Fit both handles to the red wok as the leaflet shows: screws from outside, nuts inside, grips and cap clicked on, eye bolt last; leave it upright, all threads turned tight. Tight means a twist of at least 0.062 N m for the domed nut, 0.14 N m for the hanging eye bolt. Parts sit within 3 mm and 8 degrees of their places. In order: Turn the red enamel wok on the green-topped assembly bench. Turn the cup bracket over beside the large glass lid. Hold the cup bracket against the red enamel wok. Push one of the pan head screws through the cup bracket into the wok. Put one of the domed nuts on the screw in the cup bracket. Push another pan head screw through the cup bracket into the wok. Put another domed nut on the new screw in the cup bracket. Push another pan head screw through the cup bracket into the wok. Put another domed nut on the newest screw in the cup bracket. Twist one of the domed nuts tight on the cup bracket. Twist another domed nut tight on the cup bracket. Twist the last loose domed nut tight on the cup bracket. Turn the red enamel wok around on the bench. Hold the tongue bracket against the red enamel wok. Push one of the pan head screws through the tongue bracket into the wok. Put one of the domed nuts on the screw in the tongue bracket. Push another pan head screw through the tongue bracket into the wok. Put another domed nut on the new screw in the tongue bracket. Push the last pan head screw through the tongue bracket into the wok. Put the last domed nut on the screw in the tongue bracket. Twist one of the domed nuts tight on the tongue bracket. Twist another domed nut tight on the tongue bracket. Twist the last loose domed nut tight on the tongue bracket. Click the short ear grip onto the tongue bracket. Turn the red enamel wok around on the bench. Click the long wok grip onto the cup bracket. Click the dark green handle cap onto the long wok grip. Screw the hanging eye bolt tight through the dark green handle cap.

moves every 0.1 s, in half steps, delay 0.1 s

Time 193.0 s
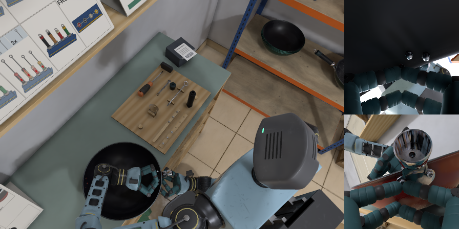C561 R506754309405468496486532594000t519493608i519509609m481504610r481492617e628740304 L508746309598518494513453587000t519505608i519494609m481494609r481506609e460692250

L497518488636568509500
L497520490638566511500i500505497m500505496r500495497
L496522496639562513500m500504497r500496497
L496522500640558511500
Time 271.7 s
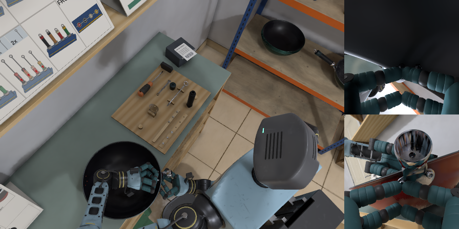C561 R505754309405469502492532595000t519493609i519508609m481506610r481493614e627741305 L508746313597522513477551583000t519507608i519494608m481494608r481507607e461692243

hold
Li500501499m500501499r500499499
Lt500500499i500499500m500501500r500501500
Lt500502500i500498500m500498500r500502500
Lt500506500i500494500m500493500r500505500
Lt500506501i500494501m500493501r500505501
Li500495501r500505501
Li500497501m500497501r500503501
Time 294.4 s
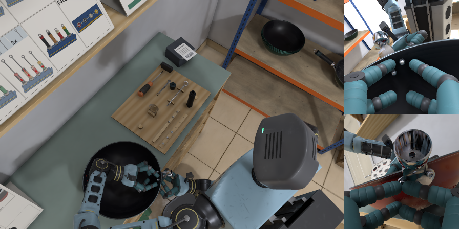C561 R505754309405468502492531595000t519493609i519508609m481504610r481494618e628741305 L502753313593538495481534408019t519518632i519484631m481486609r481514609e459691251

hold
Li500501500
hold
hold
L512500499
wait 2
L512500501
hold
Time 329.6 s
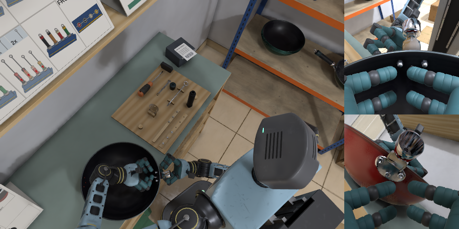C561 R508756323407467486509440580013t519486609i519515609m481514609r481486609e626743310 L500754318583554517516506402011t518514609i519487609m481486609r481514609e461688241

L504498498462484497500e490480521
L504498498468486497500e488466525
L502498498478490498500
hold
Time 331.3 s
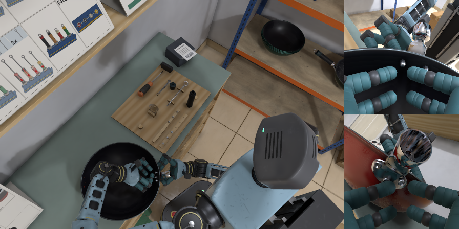C561 R503754322407468486508440580013t519486609i519515609m481514609r481486609e623743310 L500754317582555512527480406011t518514609i519487609m481486609r481514609e460684245

hold
hold
Rt500499501
hold
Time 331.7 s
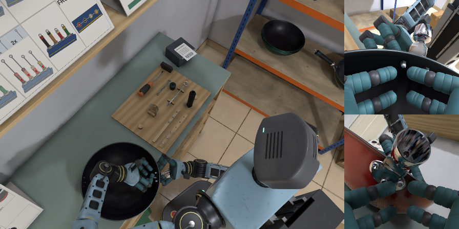C561 R502754322407468485508440580013t519486608i519515609m481514609r481486609e623744311 L500754317582555512527480406011t518514609i519487609m481486609r481514609e460684245

hold
hold
Rt500504501i500495500m500495500r500505500
hold
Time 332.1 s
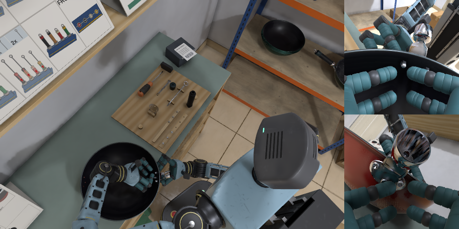C561 R502754322407468485508440580013t519486608i519515609m481514609r481486609e623744311 L500754317582555512527480406011t518514609i519487609m481486609r481514609e460684245

Rt500505500i500495499m500495500
Rt500501500i500495500m500495500r500505500
Rt500499500i500495500m500495500r500505500
Ri500501500m500495500
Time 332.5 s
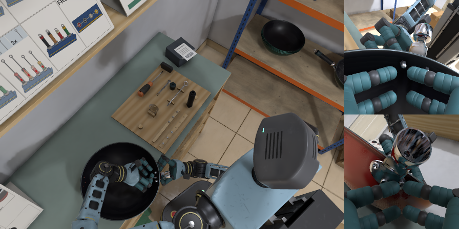C561 R502754322407468485508440580003t519490609i519509609m481508609r481492609e623744311 L500754317582555512527480406011t518514609i519487609m481486609r481514609e460684245

Rt500502499i500499499m500499499r500500499
Rt500504498i500497497m500498497r500502497
Rt500505498i500495497m500497496r500503497
Rt500503499i500497498
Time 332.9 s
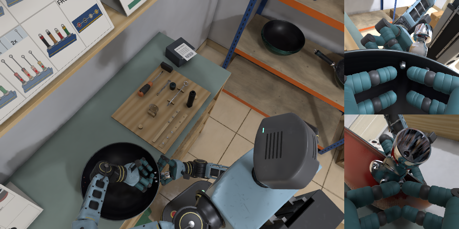C561 R502754322406468485508440580000t519491608i519508608m481506608r481493608e623744311 L500754317582555512527480406011t518514609i519487609m481486609r481514609e460684245

Rt500502499i500497498m500497498
Rt500503499i500496498m500496498r500504498
Rt500503498i500495497
hold
Rm500496497r500504497
hold
hold
Rm500498501r500502501
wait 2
Rr500502501
hold
Rr500502501
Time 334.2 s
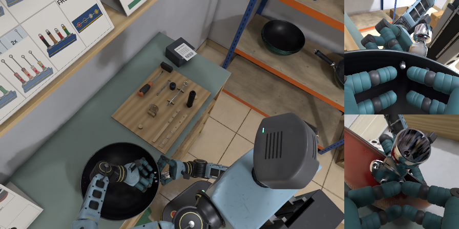C561 R502754322407468485508440580000t519492608i519507608m481506611r481493611e623744311 L500754317582555512527480406011t518514609i519487609m481486609r481514609e460684245

Rm500497498
Rr500502501
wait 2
L504502498496508498500
L506504496490514495500
L510506499490514495500
L512506499
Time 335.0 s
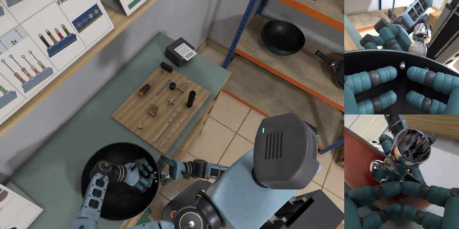C561 R502754322407468485508440580000t519492608i519507608m481506610r481493613e623744311 L500754317583555510525479405011t518514609i519487609m481486609r481514609e459684247

hold
L508502499
hold
hold
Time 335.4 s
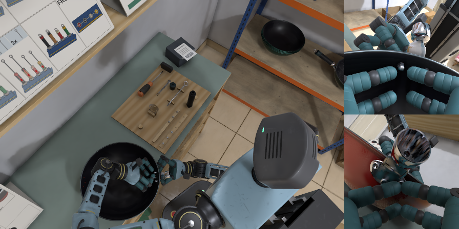C561 R502754322407468486508440580000t519492608i519507608m481506610r481493613e623744311 L502755316584554504520475405011t518514609i519487609m481486609r481514609e458684250

hold
Lt500495500i500505500m500505500r500495500
L504498500
L504498500500502502500t500495500i500505500r500495500
Lt500495500i500505500m500505500r500495500
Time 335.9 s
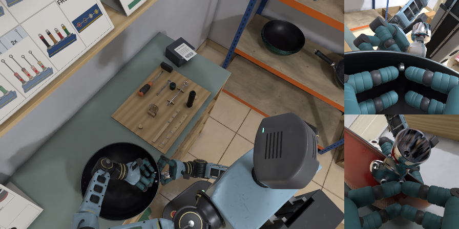C561 R502754322407468485508440580000t519492608i519507608m481506610r481493613e623744311 L502755317584554504520475405005t518510609i519489609m481489609r481511609e458684250

L502498500t500495500i500505500m500505500r500495500
L502498502506502500500t500501500i500499500m500505500
L501498508542516507500t500498498i500503497m500502498r500498498
L501498514581534517500i500505496m500502497r500497497
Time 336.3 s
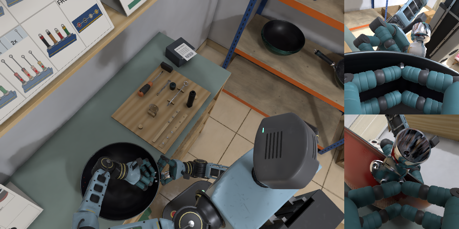C561 R502754322407468485508440580000t519492608i519507608m481506610r481493613e623744311 L502755317584554503519476405000t519507610i519492610m481493609r481507609e458684250

L501496518614548523500t500496498m500503497
L502494520628554526500r500496497
L505490518634554527500i500505497m500504497
L505486516634554527500t500496497i500506497r500495497
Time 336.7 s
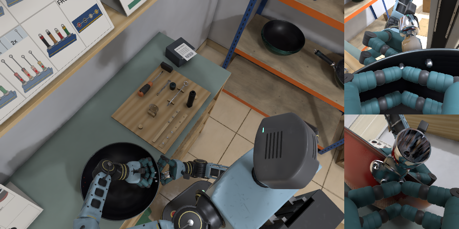C561 R502754322407468485508440580000t519492608i519507608m481506610r481493613e623744311 L501755320580558515498528404000t519507609i519493609m481494608r481506608e460685245

L507482515637554523500t500495497i500506496m500505497
L509480511639554519500t500495496i500507495m500505496r500495496
L509480507641554515500
L512478503641556513500t500494496i500508494m500506495r500494495
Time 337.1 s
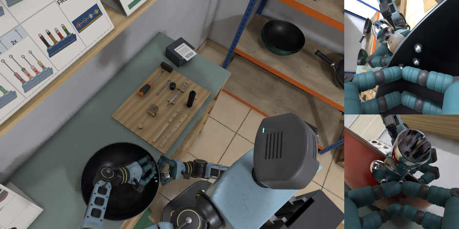C561 R502754322407468485508440580000t519492608i519507608m481506610r481493613e623744311 L502752323580550532467582453000t519507609i519493609m481494608r481505608e462686239

L512480499641558513500e494518522
L512480495639560513500t500494495i500509493m500507494r500493494
L513482491639564513500
L513482487637566515500t500493495i500511492m500508494r500492494
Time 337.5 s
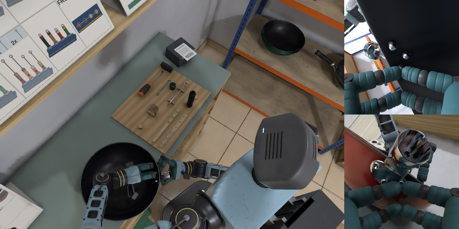C561 R502754322407468485508440580000t519492608i519507608m481506610r481493613e623744311 L504748323589529536459584535000t519507609i519493609m481494607r481505608e462689241

L511486483637566519500
L512490481635564521500t500492494i500512491m500509493r500491493
L510494479634562525500
L508498477634560525500i500513489m500510492r500490492e496506522
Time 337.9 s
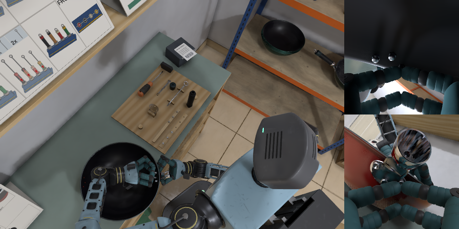C561 R502754322406468486508440580000t519492608i519507608m481506610r481493613e623744311 L505746320597517518478530593000t519507609i519493609m481494607r481505607e460693248

L506504476635560519500
L502508478634564511500t500491493i500514488m500511492r500489491
L499510482632570505500i500515487m500511491
L497514484630572505500i500515486m500512490r500488490
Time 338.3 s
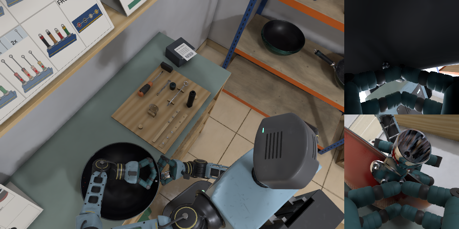C561 R502754322407468485508440580000t519492608i519507608m481506610r481493613e623744311 L506746316598522499510457590000t519506609i519493609m481495607r481505607e460695251

L497516488630568509500
L497518490632562511500
L496520494632558511500e499490490
L496520498634556511500
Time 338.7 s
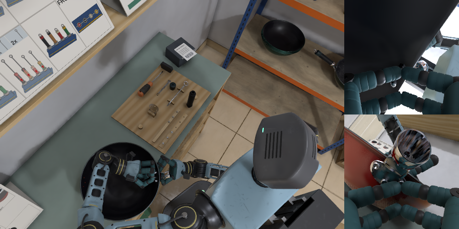C561 R502754322407468485508440580000t519492608i519507608m481506610r481493613e623744311 L504749314593534483537412530000t519506609i519493609m481495607r481505607e460697255

L496520504636552509500
L496518506630546507500
L500512506596532504500
hold
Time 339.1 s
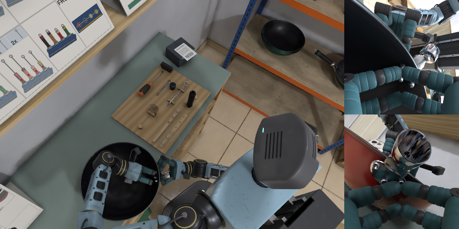C561 R502754322407468485508440580000t519492608i519507608m481506610r481493613e623744311 L503753314586550488539421453000t519507609i519493609m481495607r481505607e460695250

L502502502522506500500
hold
hold
L504500498
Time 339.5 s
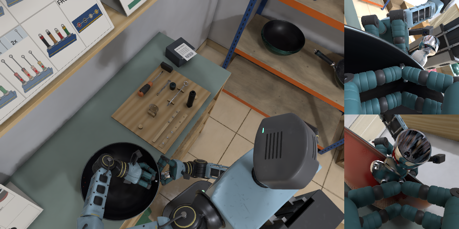C561 R502754322407468485508440580000t519492608i519507608m481506610r481493613e623744311 L503754315585553494535435433000t519507609i519493609m481495607r481505607e461695248

hold
Lt500495496i500508493m500506495r500494495
Lt500499500i500500501m500499500r500499500
Lt500502500i500498500m500498500r500502500
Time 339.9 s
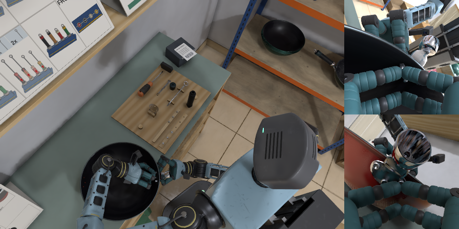C561 R502754322407468485508440580000t519492608i519507608m481506610r481493613e623744311 L503754315585552494535435432000t519507609i519493609m481495607r481505607e461695248

Lt500505500i500495500m500496500r500504500
Lt500508500i500493500m500495500r500507500
Li500493500m500495501
Lt500503500i500496500m500496501r500505501
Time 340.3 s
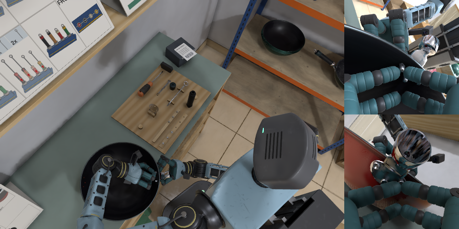C561 R502754322407468485508440580000t519492608i519507608m481506610r481493613e623744311 L503754314585552494535435433006t519511609i519489609m481491607r481509608e461695248

Li500499500
Lm500498501
hold
L502494498478494500500
L500488494438482501500
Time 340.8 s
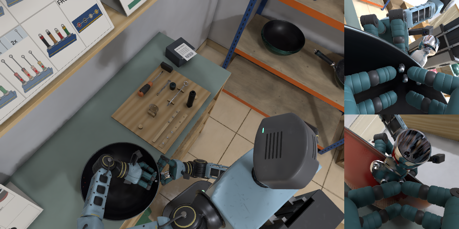C561 R502754322407468485508440580000t519492608i519507608m481506610r481493613e623744311 L503754314585552494535435433012t519514609i519486609m481486609r481513609e461695248

L503482492400468500500
L505480492378458496500
L508478497370450493500
L510478501368448489500e498508528
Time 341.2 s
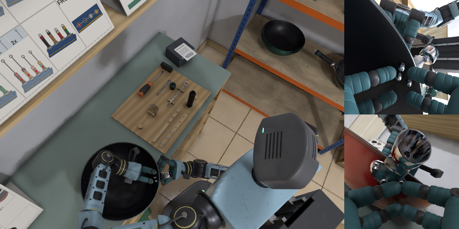C561 R502754322406468486508440580000t519492608i519507608m481506610r481493613e623744311 L503751313588545484542411481012t519514609i519486609m481486609r481513609e460696252

L510478503366444489500e499504518
L511480507368438489500e498494504
L511482511368434493500
L509486515370430495500
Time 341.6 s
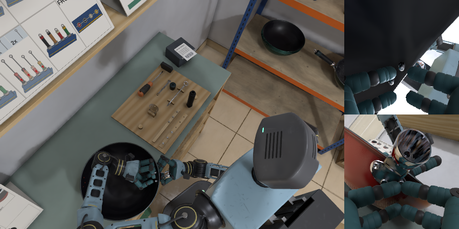C561 R502754322406468486508440580000t519492608i519507608m481506610r481493613e623744311 L504747314595527487530423557012t519514609i519486609m481486609r481514609e460696255

L507488519368432493500
L502492520367436487500
L500494522365440481500
L498500522365440477500
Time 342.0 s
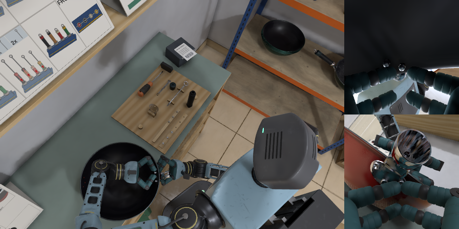C561 R502754322407468485508440580000t519492608i519507608m481506610r481493613e623744311 L505746317598521504502474597012t519514609i519486609m481486609r481514609e460694251

L496504522365438477500
L495508518365434477500
L495510516365432481500
L493514511365432483500
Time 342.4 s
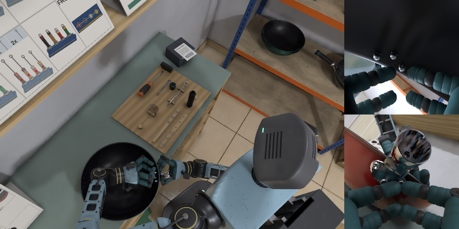C561 R502754322407468485508440580000t519492608i519507608m481506610r481493613e623744311 L504746321595519526468556577012t519514609i519486609m481486609r481514609e461692246

L493516509365434487500
L494518505363436487500
L494518502360440489500
L494520498359442487500e496478502
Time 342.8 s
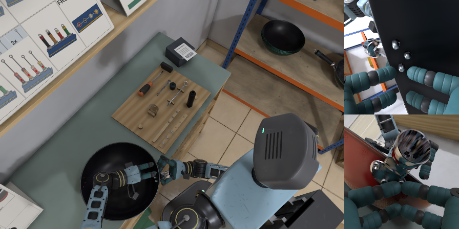C561 R502754322407468485508440580000t519492608i519507608m481506610r481493613e623744311 L503749323586534538458590514012t519514609i519486609m481486609r481514609e462688239

L495518494359444485500
L495518490361444481500
L499514484361444479500
L502512480363444477500
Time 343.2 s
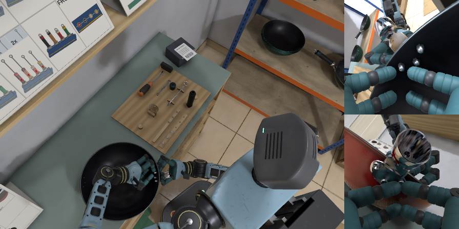C561 R502754322407468486508440580000t519492608i519507608m481506610r481493613e623744311 L501753322579554528474572436012t519514609i519486609m481486609r481514609e461685240

L506510478364444475500
L508506479364444475500
L507502483387454479500e488494545
L507500489427470486500
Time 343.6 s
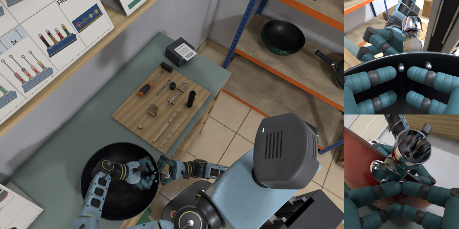C561 R502754322406468486508440580000t519492608i519507608m481506610r481493613e623744311 L502755318582556508511499401012t519514609i519486609m481486609r481514609e459685247

hold
hold
hold
hold
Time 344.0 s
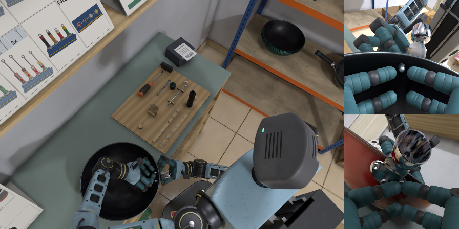C561 R502754322406468486508440580000t519492608i519507608m481506610r481493613e623744311 L502755317584554503520476405012t519514609i519486609m481486609r481514609e458684251

L502498498t500495500i500505500m500505500r500495500
L502500498500500500500
Lt500495500i500505500m500505500
Lt500495500i500505500m500505500r500495500
Lt500495500i500505500m500505500r500495500
